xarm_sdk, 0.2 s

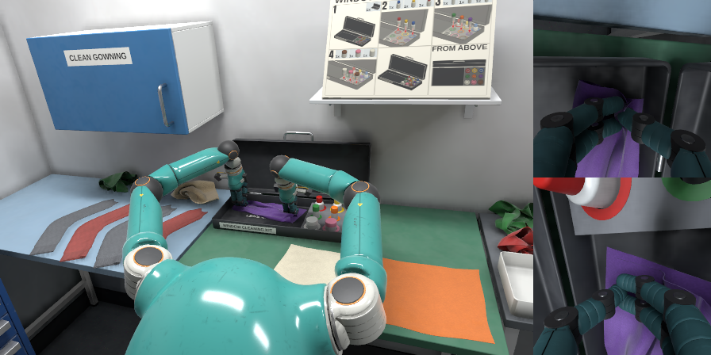R 682 52 22, 47 1 -88, -88 1 -47, 0, tips 0 -4 144, 12 3 146, -12 2 146. L 688 247 28, 28 -1 -96, 96 -1 28, 0, tips 0 5 142, 12 -7 144, -12 -7 145. Base. Camera -465 -302 698, 85 33 -42, 33 -94 -8
right.set_servo_cartesian([682.2, 52.2, 22.3, -152.1, 0.6, -90.4])
right.set_gripper_position(0)
right.move_thumb(0.0, -3.9, 144.5)
right.move_index(11.5, 2.7, 145.6)
right.move_middle(-11.5, 2.1, 146.1)
left.set_servo_cartesian([687.9, 246.8, 28.0, 163.6, 0.4, 89.5])
left.set_gripper_position(0)
left.move_thumb(0.0, 4.6, 142.0)
left.move_index(11.5, -6.7, 144.4)
left.move_middle(-11.5, -6.5, 144.6)
base.move(0.0, 0.0, 0.0)

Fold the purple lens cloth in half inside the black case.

right.set_servo_cartesian([682.5, 52.5, 22.1, -152.1, 0.6, -90.4])
right.move_thumb(0.0, 3.0, 141.1)
right.move_index(11.5, -1.9, 143.2)
right.move_middle(-11.5, -3.6, 143.5)
left.set_servo_cartesian([685.6, 246.3, 30.0, 164.3, 0.4, 89.5])
left.move_thumb(0.0, -8.3, 134.9)
left.move_index(11.5, 4.3, 139.4)
left.move_middle(-11.5, 5.2, 139.2)
base.move(-0.1, 0.0, 0.0)
